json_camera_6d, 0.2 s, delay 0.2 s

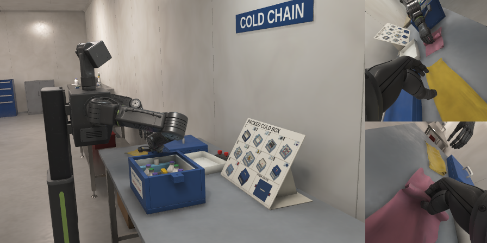R -145 240 1750, 3 98 20, -13 -19 97, 2, tips 13 36 101, 18 50 104, 3 51 104, -10 49 102, -23 50 92. L -227 92 2015, 4 98 18, -56 -13 82, 46, tips 12 -10 104, 18 -68 105, 3 -69 106, -11 -68 102, -23 -71 91. Base. Camera 563, -4 -98 -18
{"right": {"position": [-0.145, 0.240, 1.750], "rotation": [-0.990, 0.059, -0.126, -0.135, -0.191, 0.972], "gripper": 0.002, "thumb": [0.013, 0.036, 0.101], "index": [0.018, 0.050, 0.104], "middle": [0.003, 0.051, 0.104], "ring": [-0.010, 0.049, 0.102], "little": [-0.023, 0.050, 0.092]}, "left": {"position": [-0.227, 0.092, 2.015], "rotation": [-0.829, 0.136, -0.543, -0.558, -0.128, 0.820], "gripper": 0.046, "thumb": [0.012, -0.010, 0.104], "index": [0.018, -0.068, 0.105], "middle": [0.003, -0.069, 0.106], "ring": [-0.011, -0.068, 0.102], "little": [-0.023, -0.071, 0.091]}, "base": [0.000, 0.000, 0.000]}

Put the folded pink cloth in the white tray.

{"right": {"position": [-0.145, 0.231, 1.749], "rotation": [-0.990, 0.059, -0.125, -0.134, -0.189, 0.973], "gripper": 0.000, "thumb": [0.013, 0.041, 0.099], "index": [0.018, 0.046, 0.103], "middle": [0.003, 0.049, 0.104], "ring": [-0.010, 0.048, 0.102], "little": [-0.023, 0.050, 0.092]}, "left": {"position": [-0.227, 0.092, 2.016], "rotation": [-0.829, 0.136, -0.543, -0.558, -0.128, 0.820], "gripper": 0.046, "thumb": [0.012, -0.010, 0.104], "index": [0.018, -0.068, 0.105], "middle": [0.003, -0.069, 0.106], "ring": [-0.011, -0.069, 0.102], "little": [-0.023, -0.071, 0.091]}, "base": [0.000, 0.000, 0.000]}
